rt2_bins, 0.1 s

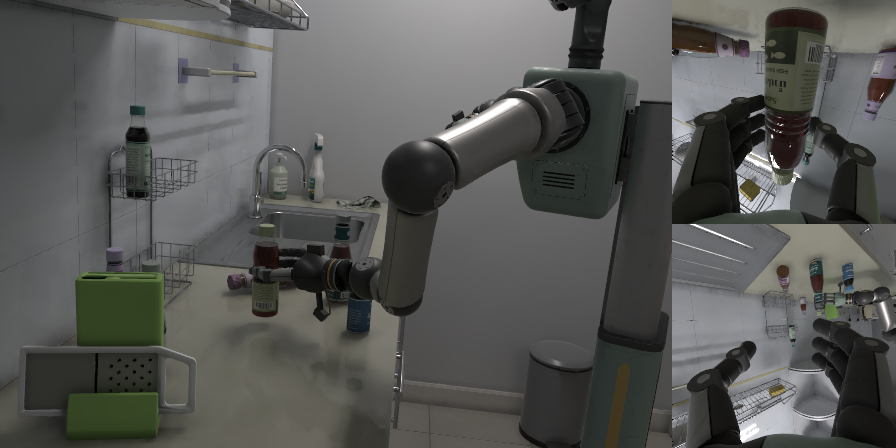R 447 -260 321, 41 79 -45, -88 48 3, 66, tips 0 -42 145, 23 41 146, 0 41 147, -23 42 146. L 533 365 123, 99 -8 -13, 8 100 0, 46, tips 0 36 145, 23 -28 147, 0 -28 146, -23 -28 146. Base. Camera -161 1384 502, 46 -86 -22, -87 -49 6

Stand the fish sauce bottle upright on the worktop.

0 128 128 128 128 128 128 121 128 128 128 128 128 128 128 128 128 128 128 128 129 127 123 128 128 128 192 128 128 128 128 128 128 128 128 128 128 128 128 128 128 128
